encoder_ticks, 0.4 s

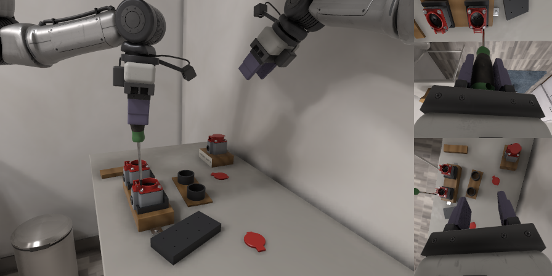R joints -20 37 -16 133 48 -63 -33, 289 -170 346, 29 60 -74, 91 -42 1, 50. L joints -2 19 -79 122 3 -106 24, 83 21 253, -4 6 -100, -84 -55 0, 33. Torso joints 692. Base. Camera -353 -271 372, 91 30 -30, 33 -94 4
1823,2467,1862,3557,2599,1336,1667,50,2026,2270,1145,3435,2085,840,2320,33,692,0,0,2048

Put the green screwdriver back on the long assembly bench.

1823,2467,1861,3556,2599,1337,1667,50,1840,2219,1344,3442,1978,878,2727,0,692,0,0,2048
